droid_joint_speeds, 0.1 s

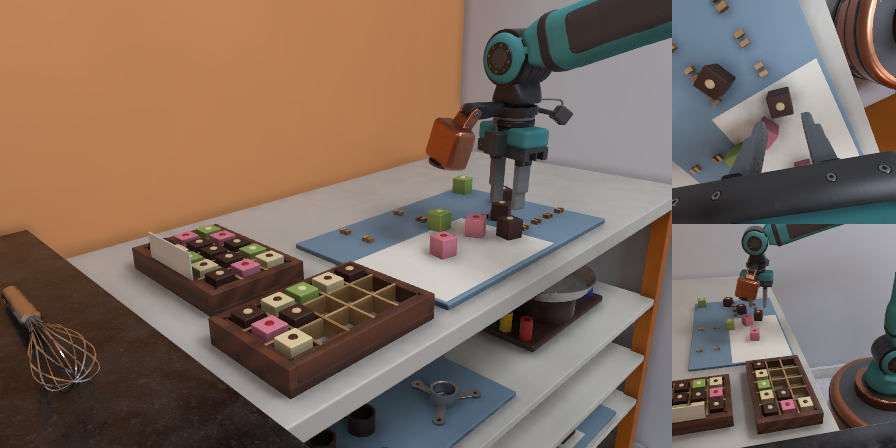R joints -7 -3 112 1 71 -83, 605 67 81, 0 1 -100, -100 1 0, 41. Camera -91 720 371, 85 -41 -34, -45 -89 -3

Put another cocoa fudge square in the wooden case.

[0.01, 0.01, 0.02, 0.00, -0.02, -0.01, 0.63]
